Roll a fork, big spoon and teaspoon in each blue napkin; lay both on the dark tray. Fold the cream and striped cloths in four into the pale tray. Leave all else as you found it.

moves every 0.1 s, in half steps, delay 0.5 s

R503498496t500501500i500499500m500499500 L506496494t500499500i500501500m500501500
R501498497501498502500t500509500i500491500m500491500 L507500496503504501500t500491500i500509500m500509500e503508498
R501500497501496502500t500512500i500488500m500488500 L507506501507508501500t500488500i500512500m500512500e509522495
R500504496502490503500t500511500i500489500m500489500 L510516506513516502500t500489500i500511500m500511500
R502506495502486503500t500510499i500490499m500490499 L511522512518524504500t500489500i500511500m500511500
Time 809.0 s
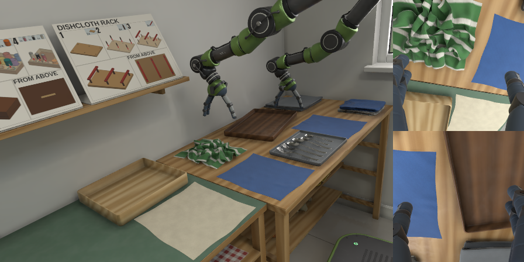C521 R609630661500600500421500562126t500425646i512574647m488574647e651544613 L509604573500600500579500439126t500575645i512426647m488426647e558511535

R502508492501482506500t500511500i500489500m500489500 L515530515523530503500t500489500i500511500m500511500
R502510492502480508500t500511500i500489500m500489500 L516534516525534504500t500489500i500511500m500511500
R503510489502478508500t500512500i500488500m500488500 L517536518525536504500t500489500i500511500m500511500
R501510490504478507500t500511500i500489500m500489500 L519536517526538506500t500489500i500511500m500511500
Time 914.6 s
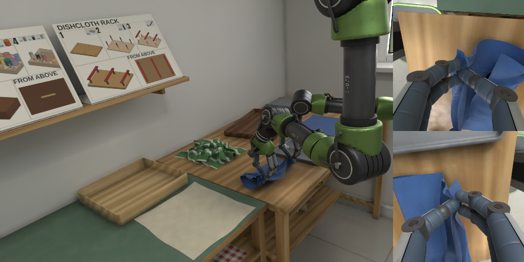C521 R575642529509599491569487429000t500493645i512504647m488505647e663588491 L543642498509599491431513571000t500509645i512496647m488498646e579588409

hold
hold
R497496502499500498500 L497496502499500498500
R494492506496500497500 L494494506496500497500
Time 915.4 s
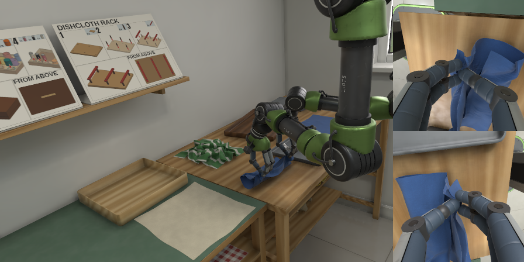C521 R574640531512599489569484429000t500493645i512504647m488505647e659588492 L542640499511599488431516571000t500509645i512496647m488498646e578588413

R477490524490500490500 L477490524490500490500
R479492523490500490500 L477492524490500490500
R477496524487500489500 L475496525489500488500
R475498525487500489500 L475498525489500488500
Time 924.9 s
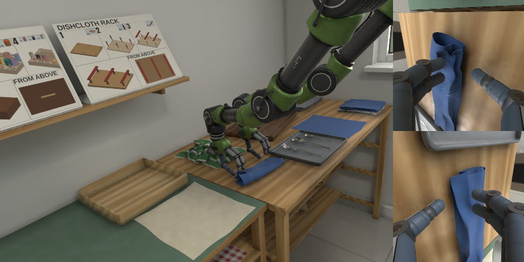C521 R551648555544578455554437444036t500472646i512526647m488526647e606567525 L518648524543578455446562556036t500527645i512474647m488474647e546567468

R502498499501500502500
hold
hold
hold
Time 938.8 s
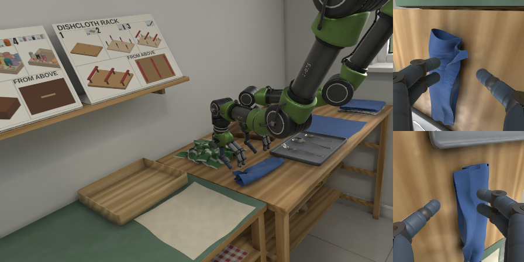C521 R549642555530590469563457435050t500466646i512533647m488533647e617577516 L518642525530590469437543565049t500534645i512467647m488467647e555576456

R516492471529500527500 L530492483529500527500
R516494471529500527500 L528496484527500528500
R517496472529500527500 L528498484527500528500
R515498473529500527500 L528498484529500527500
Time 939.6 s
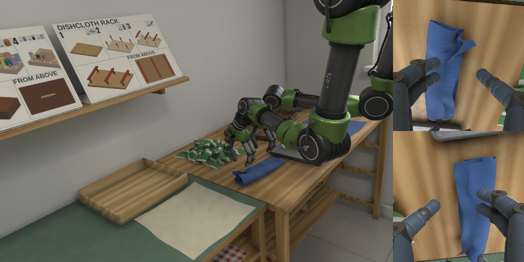C521 R551638549501600500570499428050t500466646i512533647m488533647e642587500 L525638523500600500430501571050t500534645i512467647m488467647e571587431

R516502480521500521500 L521504484521502521500
R514502483516498516500 L518502488518502515500
R508502489510498510500
hold
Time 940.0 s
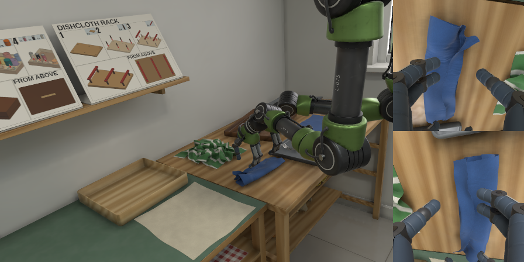C521 R553638545486598516568521430050t500466646i512533647m488533647e654588494 L529638521485598515431479570050t500534645i512467647m488467647e576588418

hold
L502500499501500502500
hold
L501500497
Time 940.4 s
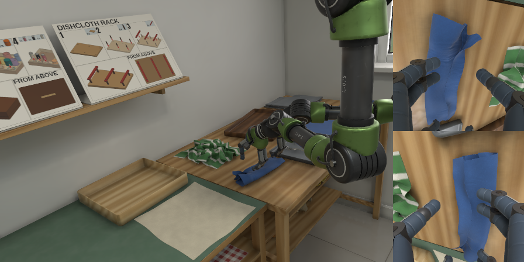C521 R555638542474593527564538433050t500466646i512533647m488533647e664587491 L532638519473592527435462566050t500534645i512467647m488467647e579588409

hold
R502500499
R502504499 L502502499
R500510500 L501506502
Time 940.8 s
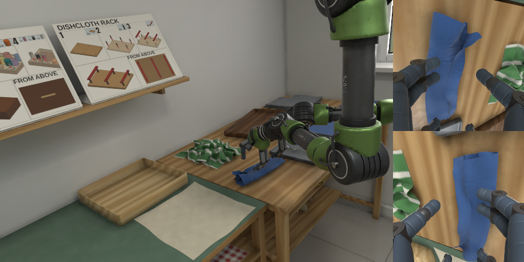C521 R556638541471591529564541435050t500466646i512533647m488533647e666587491 L533638519472591529436459565050t500534645i512467647m488467647e579587407

R500516500 L502510503
R500518500 L500512504
R498520501 L500512504
R498520501 L498512505
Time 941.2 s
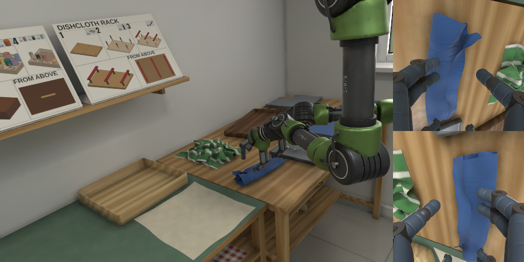C521 R556638541471591529564541435050t500466646i512533647m488533647e666587491 L533638519471591529436459565050t500534645i512467647m488467647e579587407

R497520502500502500500 L497512506
R496518505 L495512507
R494516506 L493512508
R493514508 L491510509
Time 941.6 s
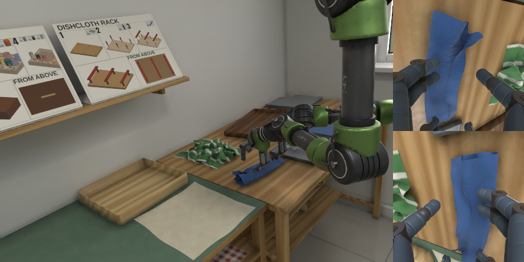C521 R556641541472591529564541435050t500466646i512533647m488533647e666587491 L533640520471591529436459565050t500534645i512467647m488467647e579588408

R491514509 L488508511
R489512513 L487506514499500498500
R487508514 L487504514
R485504515 L487504514
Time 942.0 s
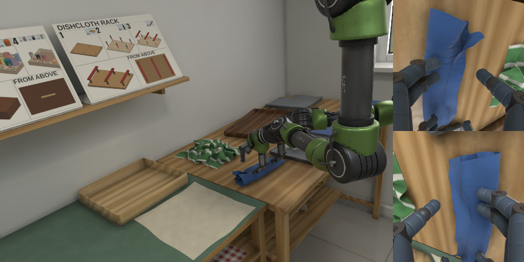C521 R555644542472591529563541434050t500466646i512533647m488533647e664587491 L532642521471591529436459565050t500534645i512467647m488467647e578588409

R485500515499500498500 L485502515499500498500
R485500515 L485500515
R485500515 L487500514499500498500
R485500515497500499500 L487500514499500498500
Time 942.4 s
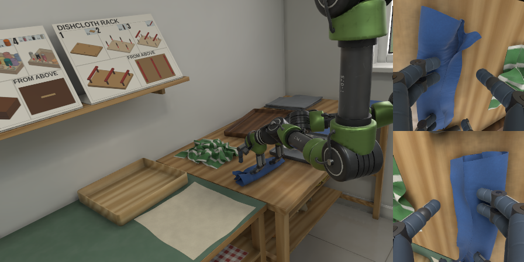C521 R553647544472591529563541434050t500466646i512533647m488533647e662588492 L530644523471591529436459565050t500534645i512467647m488467647e578588412

R485500515 L485498515
R485498515496500497500 L485498515499500498500
R485498515 L486500512
R487498514 L488500511497500499500
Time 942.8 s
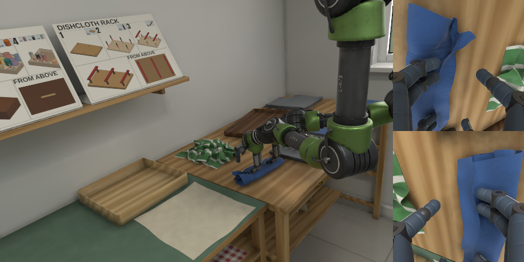C521 R551647546473592529564540434050t500466646i512533647m488533647e659588493 L528644525472592529436460566050t500534645i512467647m488467647e577588415

R491498512 L490498510
R493498508
hold
hold
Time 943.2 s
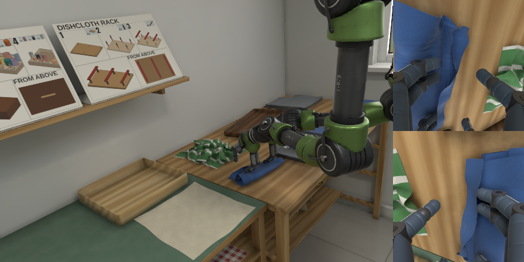C521 R548647549473592527564538433050t500466646i512533647m488533647e655588494 L525644528473592528435461566050t500534645i512467647m488467647e576588418

hold
hold
hold
L500500500
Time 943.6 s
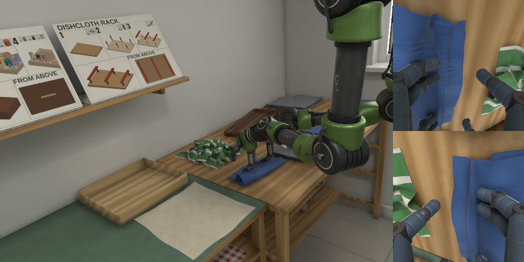C521 R546647551474593527564538433050t500466646i512533647m488533647e652588495 L524644530474593527435462566050t500534645i512467647m488467647e575588421

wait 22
R503494496498500497500t500495500i500505500m500505500 L503494496498500497500t500506500i500495500m500495500
R505490493495500496500t500488500i500512500m500512500 L506490494495500496500t500513501i500488500m500488500
R509482491493500492500 L509486491493500492500
R511480487490500490500 L512484489491500491500t500507500
R516482484489500488500 L514486488489500488500
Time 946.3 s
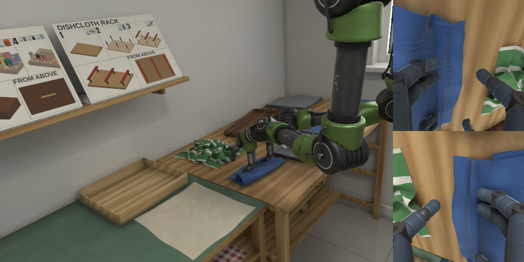C521 R546647551474593527564538433050t500466646i512533647m488533647e652588495 L523645530474593527435462566050t500534645i512467647m488467647e575588421

R518486479486498487500 L516488484486500487500
R521492477486498487500 L518494483485500485500
R524496473485500485500 L521496479485502485500
R526498472485500485500 L521500477485502485500
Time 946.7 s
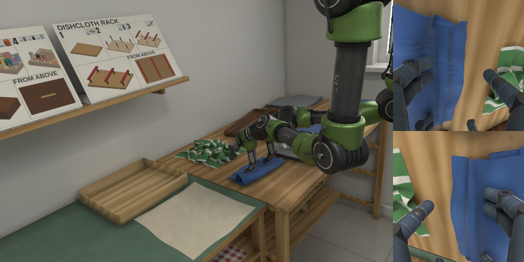C521 R547646550476594525565534432070t500456646i512543647m488543647e652588495 L524643529476594525434466567071t500545646i512457647m488457647e575588421

R527500471485500485500 L523502476486500487500
R526502472485500485500 L523504476486500487500
R525502475486500487500 L522504478486500487500
R520504478486500487500 L520506482485500485500
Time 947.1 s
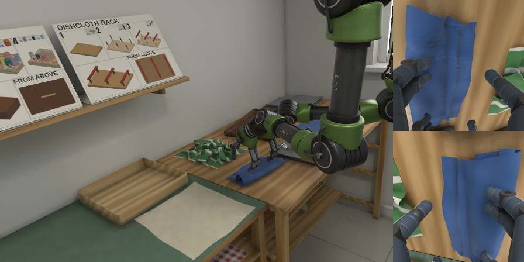C521 R550644547483597518568525431073t500454646i512545647m488544647e652588495 L527642527483597518432475569073t500546645i512456647m488455647e575588422

R515506482486500487500 L515508485486500487500
R512514489487500489500 L509518488489500488500
R509522491490500490500 L507526492490500490500
R506528494493500492500 L504532495
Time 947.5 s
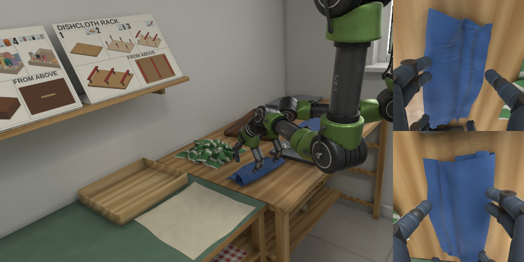C521 R554644543491599510569513429073t500454646i512545647m488544647e653588495 L530642523490599510431486571073t500546645i512456647m488455647e575588422

R503528496 L503532498495500496500
R502528499 L503532496
R502524499 L501530497
R502520499 L501524497
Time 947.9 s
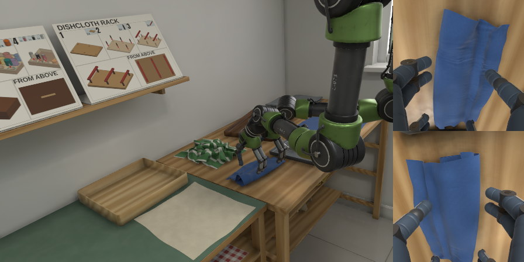C521 R557646540498600502570503428073t500454646i512545647m488544647e651588495 L533644520498600503431496572073t500546645i512456647m488455647e574588424

R502516499 L502520499
hold
L502506499
hold
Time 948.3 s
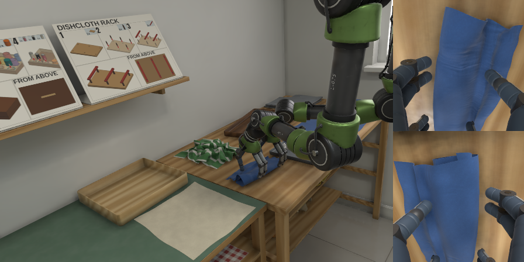C521 R557650540500600500570500428073t500454646i512545647m488544647e650588496 L533650520500600500431500572073t500546645i512456647m488455647e574587426

hold
hold
hold
hold
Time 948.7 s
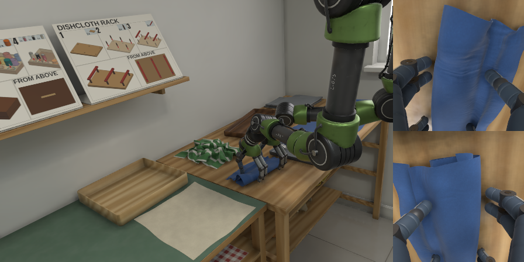C521 R557653540500600500570500428073t500454646i512545647m488544647e650588496 L533653520500600500430500572073t500546645i512456647m488455647e573587426

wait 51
Rt500502500i500499500m500498500 Lt500498500i500502500m500502500
Rt500505500i500495500m500495500 Lt500495500i500505500m500505500
Lt500495500
Rt500505500i500495500m500495500 Lt500495500i500505500m500505500
Rt500505500i500495500m500495500 Lt500495500i500505500m500505500
Rt500505500i500495500m500495500 Lt500495500i500505500m500505500
Rt500505500i500495500m500495500 Lt500495500i500505500m500505500
Rt500505500i500495500m500495500 Lt500495500i500505500m500505500
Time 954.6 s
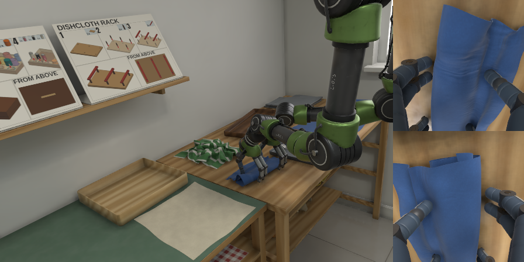C521 R557653540500600500570500428070t500456646i512544647m488543647e650588496 L533653520500600500431500572070t500544645i512457647m488457647e573587426

Rt500505500i500495500m500495500 Lt500495500i500505500m500505500
Rt500505500i500495500m500495500 Lt500495500i500505500m500505500
Rt500505500i500494500m500495500 Lt500495500i500505500m500505500
Rt500505500i500494500m500495500 Lt500495500i500505500m500505500
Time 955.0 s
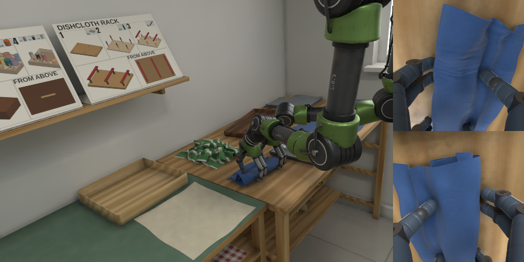C521 R557653540500600500570500428058t500462646i512537647m488537647e650588496 L533653520500600500431500572058t500538645i512463647m488463647e573587426

Rt500505500i500494500m500495500 Lt500495500i500505500m500505500
Rt500505500i500494500m500495500 Lt500495500i500505500m500505500
Rt500505500i500494500m500495500 Lt500495500i500506500m500505500
Rt500506500i500494500m500495500 Lt500495500i500506500m500506500
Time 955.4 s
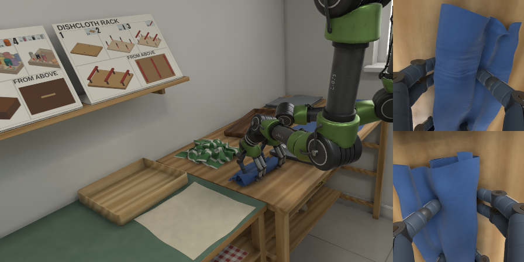C521 R557653540500600500570500428047t500467646i512532647m488532647e650588496 L533653520500600500431500572047t500532646i512468647m488468647e573587426

Rt500506500i500494500m500495500 Lt500494500i500506500m500506500
Rt500506500i500494500m500495500 Lt500494500i500506500m500506500
Rt500506500i500494500m500495500 Lt500494500i500506500m500506500
Rt500506500i500494500m500495500 Lt500493499i500507499m500507499
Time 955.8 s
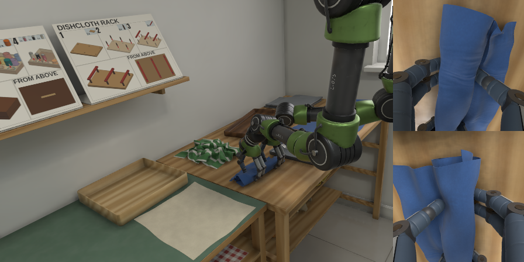C521 R557653540500600500570500428035t500473646i512525647m488526647e650588496 L533653520500600500431500572037t500527646i512473647m488473647e573587426

Rt500506500i500493500m500494500 Lt500493499i500507499m500507499
Rt500506499i500493499m500494499 Lt500493499i500507499m500507499
Rt500507500i500492499m500494500 Lt500498499i500507499m500507499
Rt500502500i500492499m500494500 Lm500503499
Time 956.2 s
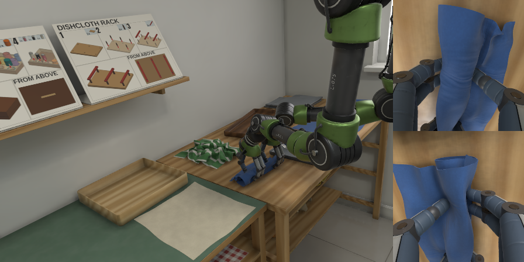C521 R557653540500600500570500428023t500480646i512519647m488520647e650588496 L533653520500600500431500572027t500522646i512478647m488477647e573587426

Rt500502499i500497499m500494500 Lt500493498i500505498m500506498
Rm500493499 Lt500487496i500508497m500509497
Rm500492499 Lt500483493i500512495m500513495
Rt500504498i500496498m500496498 Lt500485494
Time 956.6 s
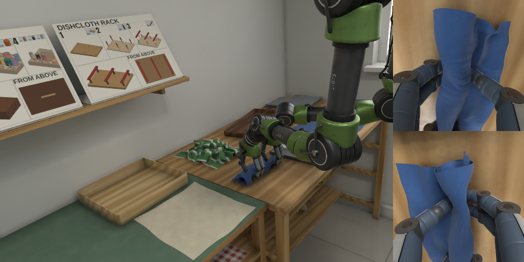C521 R557653540500600500570500428013t500485646i512514648m488515647e650588496 L533653520500600500431500572020t500518646i512483647m488480648e573587426

Rt500510496i500492497m500492496
Rt500515494i500488496m500489495 Li500511496m500512496
Rt500516493i500487495m500487494 Lt500491497i500508497m500509497
Rt500515494m500488495 Lt500495498i500505498m500506498
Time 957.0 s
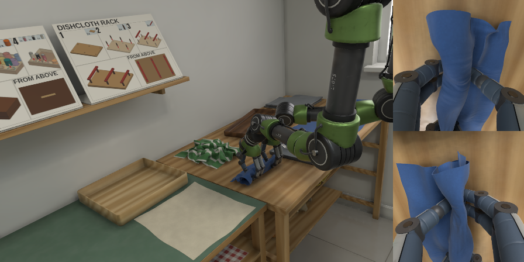C521 R557653539500600500570500428011t500484647i512512648m488512648e650588496 L533653520500600500431500572018t500518646i512484647m488482647e573587426

hold
hold
Lt500493498
hold
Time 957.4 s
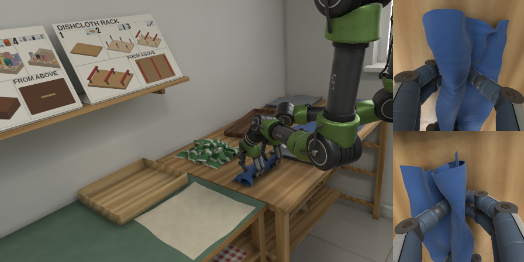C521 R557653540500600500570500428008t500486646i512510647m488511647e650588496 L533653520500600500431500572015t500515645i512485647m488482647e573587426

hold
hold
hold
hold
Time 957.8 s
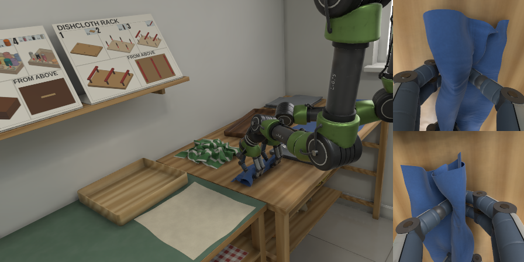C521 R557653540500600500570500428005t500488645i512509646m488510647e650588496 L533653520500600500431500572017t500517645i512484647m488482647e573587426

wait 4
R501496497 L500494500
R501492497 L500490500
R499486498497500499500 L500484500499500498500
R500482500 L501480497
R500478500 L501476497498500497500
R502476499499500498500 L502474499
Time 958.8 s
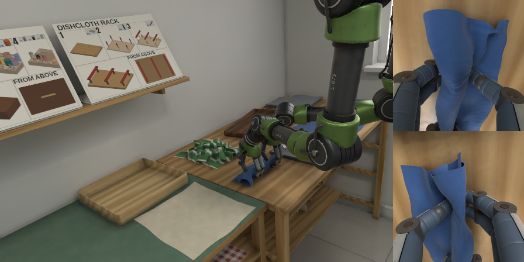C521 R557653540500600500570500428005t500488645i512509646m488510647e650588496 L533653520500600500431500572017t500517645i512484647m488482647e573587426

R502474499498500497500 L502474499496500497500
R502472499 L502474499
R500472500496500497500 L500472500496500497500t500492498i500506498m500507498
R500472500495500496500 L500472500495500496500t500490497i500507498m500508498
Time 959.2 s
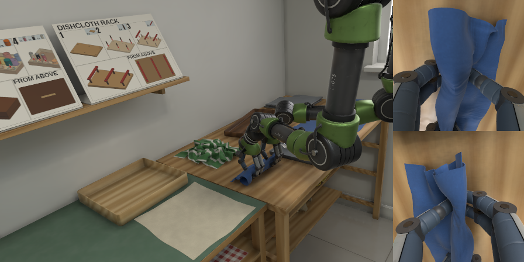C521 R557651539501600499570499428005t500488645i512509646m488510647e649588496 L533651520501600500431501572017t500517645i512484647m488482647e573587426

R500472500494500494500 L500472500494500494500t500489496i500508497m500509497
R500474500494500494500 L500472500493500492500t500488496i500509497m500510497
R500474500494500494500 L500472500492500493500t500487495i500510497m500511496
R500474500493500495500 L498474501492500493500t500486495i500511497m500512496
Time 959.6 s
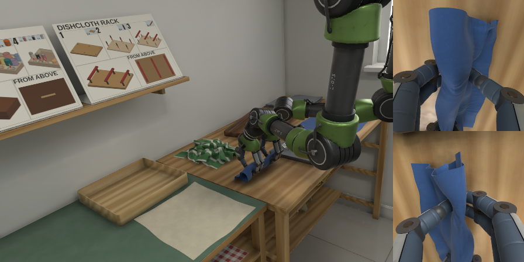C521 R557647539502600498570497428005t500488645i512509646m488510647e649588496 L533647520502600498431503572017t500517645i512484646m488482647e573587427

R498472501492500493500 L498472501492500493500
R499472503492500493500 L498474501493500492500i500511496
R497474504493500492500 L498474501493500492500
R499478503494500494500 L498476501493500492500
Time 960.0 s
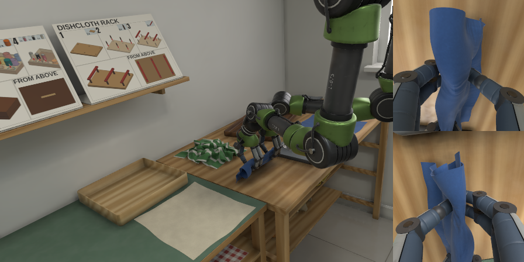C521 R557643540505600495569493428005t500488645i512509646m488510647e647587497 L533643520505600495431507572017t500517645i512484646m488482647e572587429

R498480501494500494500 L498478501494500494500
R500484500 L500484500495500496500
L500490500
hold
